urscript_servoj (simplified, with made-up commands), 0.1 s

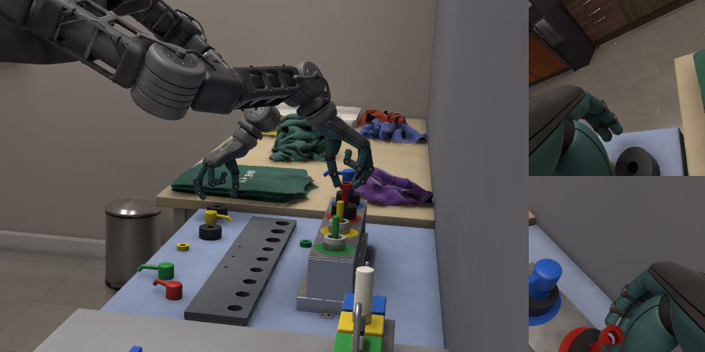R joints 61 9 -80 76 30 -66 57, 599 74 181, 1 -1 -100, 97 26 0, 20, tips 15 28 124, 24 62 125, 6 63 125, -10 43 56. L joints 18 69 -55 105 92 -81 -125, 266 346 59, 1 0 -100, 87 50 1, 64, tips 15 -7 124, 24 -86 125, 7 -86 125, -10 -40 66. Torso joints 462. Base. Camera 712 -1510 559, -17 96 -23, 98 19 4
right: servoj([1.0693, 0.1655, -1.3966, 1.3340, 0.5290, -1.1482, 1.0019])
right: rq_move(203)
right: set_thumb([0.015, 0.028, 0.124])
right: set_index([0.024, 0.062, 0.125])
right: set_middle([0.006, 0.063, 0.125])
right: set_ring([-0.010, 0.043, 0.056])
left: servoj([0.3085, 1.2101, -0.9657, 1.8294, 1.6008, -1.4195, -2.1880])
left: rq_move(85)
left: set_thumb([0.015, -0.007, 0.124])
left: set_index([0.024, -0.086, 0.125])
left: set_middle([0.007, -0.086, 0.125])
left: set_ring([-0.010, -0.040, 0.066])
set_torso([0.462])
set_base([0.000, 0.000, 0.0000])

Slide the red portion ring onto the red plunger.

right: servoj([1.0651, 0.1609, -1.3983, 1.3271, 0.5246, -1.1434, 1.0040])
right: rq_move(242)
right: set_thumb([0.016, 0.038, 0.122])
right: set_index([0.023, 0.057, 0.124])
right: set_middle([0.006, 0.057, 0.123])
left: rq_move(84)
left: set_thumb([0.015, -0.007, 0.125])
